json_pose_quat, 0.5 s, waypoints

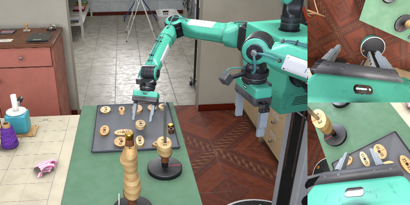R 597 -168 955, 31 56 -77, 88 -48 0, 65. L 431 416 1227, 0 0 -100, 0 -100 0, 110. Base. Camera 907 1199 1714, -23 -87 -44, -97 26 -1
{"right": {"position": [0.597, -0.168, 0.955], "rotation": [0.173, -0.808, -0.480, -0.296], "gripper": 0.065}, "left": {"position": [0.431, 0.416, 1.227], "rotation": [0.001, 1.000, 0.000, -0.001], "gripper": 0.110}, "base": [0.000, 0.000, 0.000]}

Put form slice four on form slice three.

{"right": {"position": [0.593, -0.228, 0.947], "rotation": [0.087, -0.907, -0.244, -0.331]}}
